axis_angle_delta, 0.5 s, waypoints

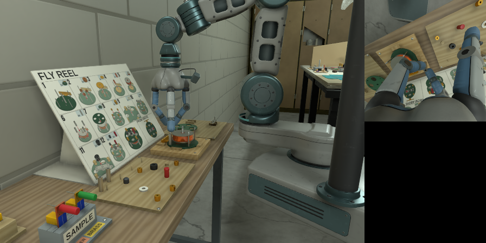R 409 231 117, 0 1 -100, 60 80 1, 6, tips 0 -12 157, 114 0 146, 0 13 157, -107 0 151. Base. Camera -233 713 317, 75 -62 -25, -64 -77 -1

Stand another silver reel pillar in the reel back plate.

position: -0.5 -6.6 0.0; rotation: -0.03 -0.01 1.00 16.6; gripper: 0.0; thumb: 0.0 0.4 -0.2; index: -0.1 0.0 0.0; middle: 0.0 -0.6 -0.3; ring: 0.0 0.0 0.0
base: 0.0 0.0 0.0
